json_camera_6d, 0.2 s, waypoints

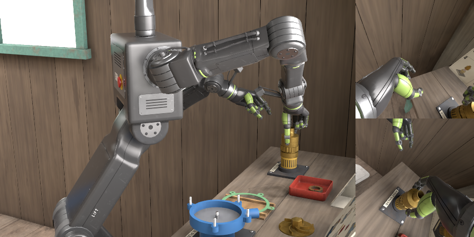R 370 62 1677, 2 96 29, 37 -27 89, 62, tips 15 8 125, 24 85 125, 7 85 125, -10 40 66, -22 39 59. L 318 -17 1862, 60 77 -22, -60 24 -76, 32, tips 15 -14 124, 15 -80 125, 6 -44 74, -10 -40 66, -22 -39 60. Base. Camera 641, -2 -96 -27
{"right": {"position": [0.370, 0.062, 1.677], "rotation": [-0.928, -0.088, 0.363, 0.373, -0.272, 0.887], "gripper": 0.062, "thumb": [0.015, 0.008, 0.125], "index": [0.024, 0.085, 0.125], "middle": [0.007, 0.085, 0.125], "ring": [-0.010, 0.040, 0.066], "little": [-0.022, 0.039, 0.059]}, "left": {"position": [0.318, -0.017, 1.862], "rotation": [0.536, -0.589, -0.605, -0.597, 0.243, -0.765], "gripper": 0.032, "thumb": [0.015, -0.014, 0.124], "index": [0.015, -0.080, 0.125], "middle": [0.006, -0.044, 0.074], "ring": [-0.010, -0.040, 0.066], "little": [-0.022, -0.039, 0.060]}, "base": [0.000, 0.000, 0.000]}

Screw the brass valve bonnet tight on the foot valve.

{"right": {"position": [0.373, 0.062, 1.677], "rotation": [-0.995, -0.002, 0.097, 0.093, -0.283, 0.955], "gripper": 0.063, "thumb": [0.015, 0.008, 0.125], "index": [0.024, 0.085, 0.125], "middle": [0.007, 0.085, 0.125], "ring": [-0.010, 0.040, 0.066], "little": [-0.021, 0.039, 0.059]}, "left": {"position": [0.318, -0.017, 1.862], "rotation": [0.536, -0.588, -0.605, -0.597, 0.243, -0.765], "gripper": 0.033, "thumb": [0.015, -0.015, 0.124], "index": [0.015, -0.080, 0.125], "middle": [0.006, -0.044, 0.074], "ring": [-0.010, -0.040, 0.066], "little": [-0.021, -0.039, 0.060]}, "base": [0.000, 0.000, 0.000]}
